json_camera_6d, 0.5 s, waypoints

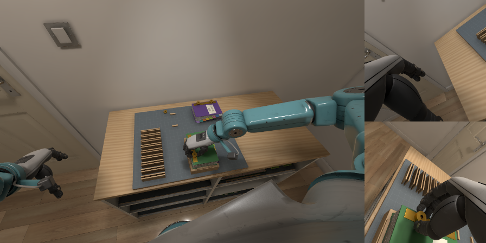R 52 133 597, -1 63 78, -100 -8 6, 13, tips 14 33 124, 24 61 124, 6 60 124. L -357 153 428, 0 64 77, 39 71 -59, 96, tips 15 12 123, 21 -106 124, 4 -106 125. Base. Head -23 50. Camera 663, 0 -64 -77
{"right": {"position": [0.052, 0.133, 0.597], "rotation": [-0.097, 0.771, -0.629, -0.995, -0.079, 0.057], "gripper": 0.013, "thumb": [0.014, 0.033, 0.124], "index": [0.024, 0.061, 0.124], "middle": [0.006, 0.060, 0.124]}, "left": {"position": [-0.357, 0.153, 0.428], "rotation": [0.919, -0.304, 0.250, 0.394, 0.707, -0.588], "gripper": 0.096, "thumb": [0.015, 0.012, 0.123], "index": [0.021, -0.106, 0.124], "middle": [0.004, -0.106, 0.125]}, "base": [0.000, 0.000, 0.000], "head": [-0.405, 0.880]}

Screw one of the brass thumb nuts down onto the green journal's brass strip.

{"right": {"position": [0.051, 0.134, 0.596], "rotation": [-0.571, 0.635, -0.521, -0.821, -0.444, 0.359], "gripper": 0.000, "thumb": [0.018, 0.045, 0.120], "index": [0.023, 0.057, 0.123], "middle": [0.006, 0.057, 0.123]}, "left": {"position": [-0.357, 0.153, 0.428], "rotation": [0.919, -0.304, 0.250, 0.394, 0.707, -0.588], "gripper": 0.096, "thumb": [0.015, 0.012, 0.123], "index": [0.021, -0.106, 0.124], "middle": [0.004, -0.106, 0.125]}, "base": [0.000, 0.000, 0.000], "head": [-0.403, 0.880]}
